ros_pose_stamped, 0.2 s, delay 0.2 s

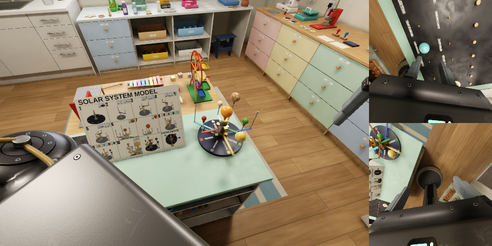R 441 -121 471, 0 0 -100, 0 -100 0, 110. L -141 643 98, 0 -1 -100, 92 40 0, 44. Base. Head 36 48. Camera 114 46 681, 54 39 -74, 59 -81 0
right_pose: {position: {x: 0.4411, y: -0.1206, z: 0.4709}, orientation: {x: -1.000, y: 0.000, z: 0.000, w: 0.000}}
right_gripper: {position: 0.1100}
left_pose: {position: {x: -0.1414, y: 0.6426, z: 0.0976}, orientation: {x: 0.550, y: 0.835, z: -0.003, w: 0.001}}
left_gripper: {position: 0.0443}
base: {forward: 0.0000, left: 0.0000, turn_left: 0.000}
head: {pan: 0.629, tilt: 0.839}

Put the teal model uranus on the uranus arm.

right_pose: {position: {x: 0.4412, y: -0.1202, z: 0.4712}, orientation: {x: -1.000, y: 0.000, z: 0.000, w: 0.000}}
left_pose: {position: {x: -0.1685, y: 0.6470, z: 0.0826}, orientation: {x: 0.549, y: 0.836, z: -0.001, w: -0.003}}
